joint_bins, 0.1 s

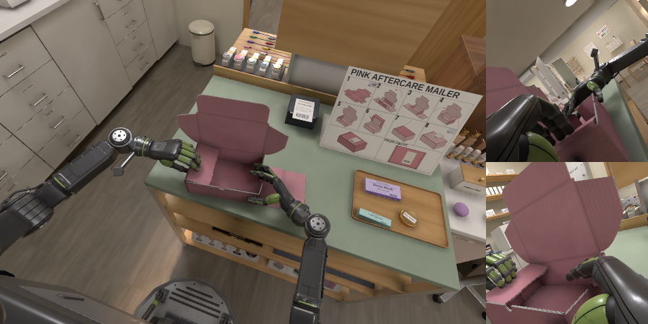R joints 14 22 -6 83 101 -61 -17, 490 -121 908, -12 91 -39, 93 24 29, 83, tips 21 16 126, 21 100 125, 6 128 119, -2 116 116, -28 96 106. L joints 30 33 -31 82 118 -62 -79, 484 87 922, 11 -67 -74, -11 73 -68, 29, tips 15 -27 123, 21 -70 125, 4 -71 125, -13 -68 122, -28 -68 109. Torso joints 455. Base. Camera 146 -167 1580, 54 13 -83, 32 -95 5

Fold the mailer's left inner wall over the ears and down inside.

128 128 128 128 128 128 128 181 128 128 128 128 128 128 128 128 128 128 128 128 128 128 128 134 131 122 132 119 131 138 37 128 128 128 128 128 128 128 128 128 128 128 128 128 128 128 128 128 128 128
